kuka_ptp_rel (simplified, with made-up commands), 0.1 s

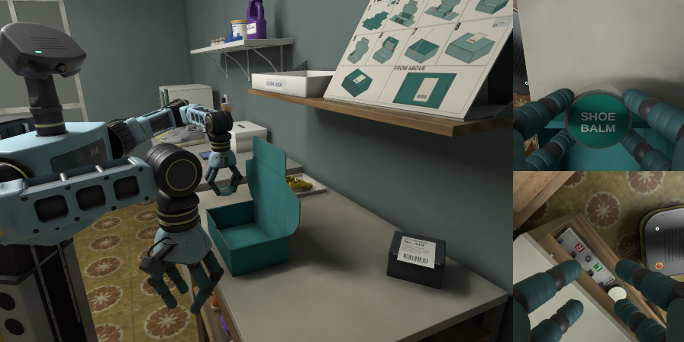R joints 115 60 -106 104 -77 92 52, 466 -273 1041, 0 0 -100, -99 17 0, 25, tips 19 -21 131, 19 21 131, -19 21 131, -19 -21 131. L joints 114 70 -107 123 -81 92 81, 396 271 1009, -1 4 -100, 87 50 1, 36, tips 19 26 130, 19 -26 131, -19 -26 131, -19 26 131. Torso joints 695. Base. Camera 649 -687 1403, -14 94 -33, 99 14 -4

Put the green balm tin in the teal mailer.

R: GRIP(25.5)
L: PTP_REL {A1 -2.22, A2 -3.38, A3 -0.40, A4 -2.26, A5 -1.18, A6 -2.16, A7 1.02}
L: GRIP(21.4)
